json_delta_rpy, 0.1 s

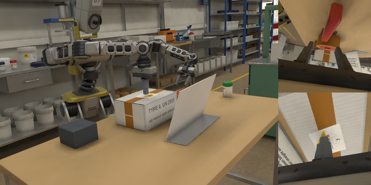R 530 57 149, 0 0 -100, -96 -27 0, 0. L 329 475 84, 22 -73 -64, 96 29 0, 56. Base. Camera 1532 -648 455, -81 54 -24, 57 82 -7

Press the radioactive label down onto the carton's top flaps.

{"right": {"position": {"x": 0.2, "y": 0.3, "z": -6.4}}}
